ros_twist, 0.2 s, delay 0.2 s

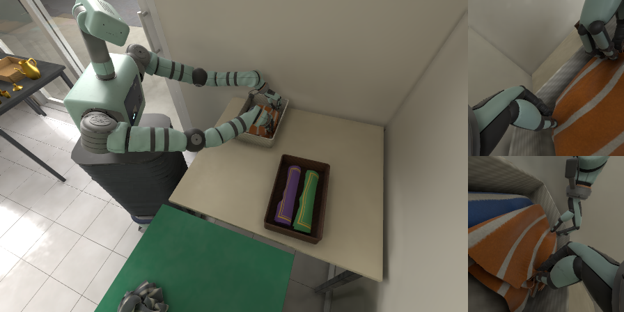R 695 49 40, 24 -5 -97, 43 90 6, 0, tips 14 34 104, 18 42 105, 3 39 105. L 744 195 44, 17 -8 -98, -92 34 -19, 0, tips 13 -31 106, 17 -43 106, 5 -43 107. Base. Camera 553 -724 838, -4 61 -79, 100 -2 -7

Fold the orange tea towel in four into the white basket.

right_twist: {linear: {x: -0.003, y: 0.000, z: 0.000}, angular: {x: 0.00, y: 0.00, z: 0.00}}
right_gripper: {position: 0.000}
right_thumb: {thumb_x: 0.000, thumb_y: 0.000, thumb_z: 0.000}
right_index: {index_x: 0.000, index_y: 0.000, index_z: 0.000}
right_middle: {middle_x: 0.000, middle_y: 0.000, middle_z: 0.000}
left_twist: {linear: {x: 0.000, y: 0.000, z: 0.000}, angular: {x: 0.00, y: 0.00, z: 0.00}}
left_gripper: {position: 0.000}
left_thumb: {thumb_x: 0.000, thumb_y: 0.000, thumb_z: 0.000}
left_index: {index_x: 0.000, index_y: 0.000, index_z: 0.000}
left_middle: {middle_x: 0.000, middle_y: 0.000, middle_z: 0.000}
cmd_vel: {linear: {x: 0.000, y: 0.000}, angular: {z: 0.00}}
